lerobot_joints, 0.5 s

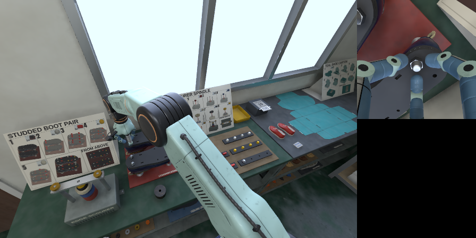R joints -22 52 60 -2 63 10, 599 250 154, 0 1 -100, 97 22 0, 27, tips 0 -21 147, 19 11 146, -19 11 146. Torso joints 309. Base. Camera 47 181 767, 69 -26 -68, -35 -94 0
{"j1.pos": -22.4, "j2.pos": 52.3, "j3.pos": 59.8, "j4.pos": -1.9, "j5.pos": 63.0, "j6.pos": 10.3, "grip.pos": 19, "thumb_x.pos": 0.0, "thumb_y.pos": -21.3, "thumb_z.pos": 146.7, "index_x.pos": 19.2, "index_y.pos": 10.7, "index_z.pos": 146.3, "middle_x.pos": -18.6, "middle_y.pos": 11.2, "middle_z.pos": 146.5, "t1.pos": 309.0, "forward.pos": 0.0, "left.pos": 0.0, "turn_left.pos": 0.0}

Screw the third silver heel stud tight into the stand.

{"j1.pos": -22.4, "j2.pos": 52.5, "j3.pos": 59.4, "j4.pos": -2.0, "j5.pos": 63.5, "j6.pos": -52.7, "grip.pos": 19, "thumb_x.pos": 0.0, "thumb_y.pos": -21.3, "thumb_z.pos": 146.7, "index_x.pos": 18.7, "index_y.pos": 10.5, "index_z.pos": 146.5, "middle_x.pos": -18.2, "middle_y.pos": 11.8, "middle_z.pos": 145.8, "t1.pos": 309.0, "forward.pos": -0.1, "left.pos": 0.0, "turn_left.pos": 0.0}
